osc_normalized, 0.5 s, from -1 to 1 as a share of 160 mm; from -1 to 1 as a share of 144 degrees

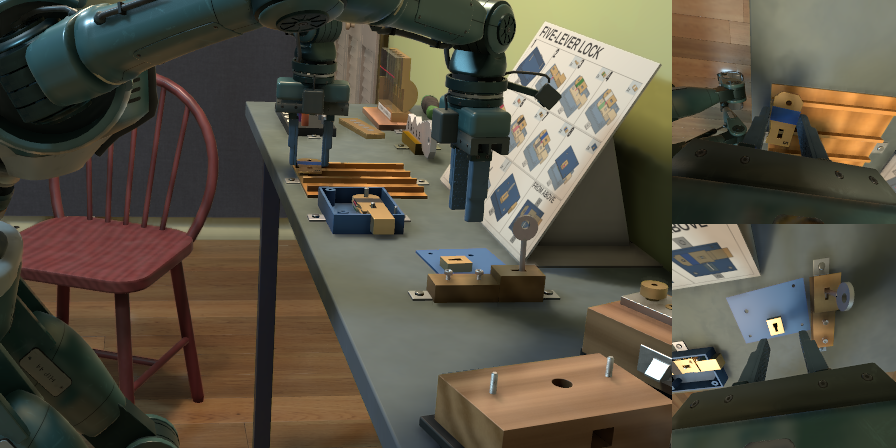R 524 -210 87, 1 0 -100, 9 -100 0, 42. L 406 263 27, -1 0 -100, 99 -12 -1, 39. Base. Camera 153 -1429 438, 17 94 -29, 99 -16 5

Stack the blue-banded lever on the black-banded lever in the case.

[0.000, 0.000, 0.000, 0.000, 0.000, 0.000, 0.24, 0.003, -0.013, 0.070, 0.000, 0.000, 0.000, 1.00, 0.000, 0.000, 0.000]
